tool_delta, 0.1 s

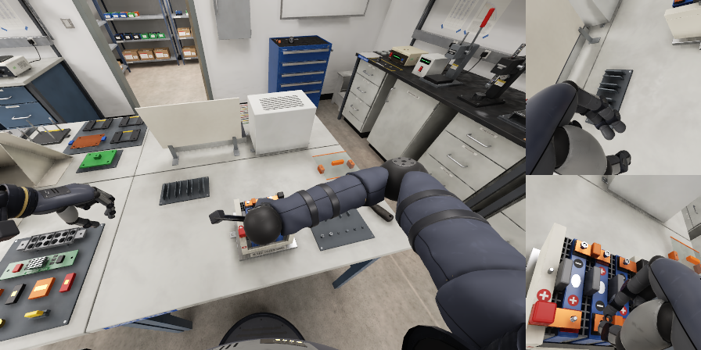R 0 522 273, 0 100 -1, 13 1 99, 0, tips 15 35 124, 16 55 126, 7 45 63, -10 42 56, -22 42 51. L -417 432 241, 0 100 -1, -53 0 -85, 19, tips 15 -30 124, 24 -64 125, 7 -64 125, -10 -40 66, -22 -39 60. Base. Camera 675, 0 74 67, 100 0 0

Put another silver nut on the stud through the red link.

R519495505500500499500t502511496i502488496m500500500r500500500l501499501 L500500500500500500501t500500500i500500499m500501500r500500500l500500500 B500500500
